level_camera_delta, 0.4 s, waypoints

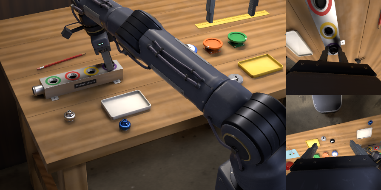R 240 586 1100, 0 100 0, -94 0 -33, 110. L -87 821 1214, 26 97 4, -15 0 99, 31. Camera 876, 1 61 79, 100 -2 0

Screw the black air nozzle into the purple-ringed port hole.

R500500500500500500500 L499500500501481500510
